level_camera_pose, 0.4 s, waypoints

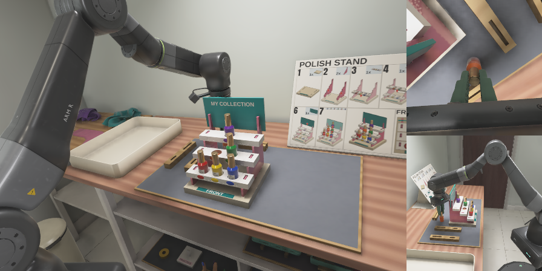R 19 345 758, 0 100 0, -40 0 92, 15. Base. Camera 436, -7 41 91, 99 16 0
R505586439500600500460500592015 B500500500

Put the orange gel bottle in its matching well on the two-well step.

R505546439500600500460500592000
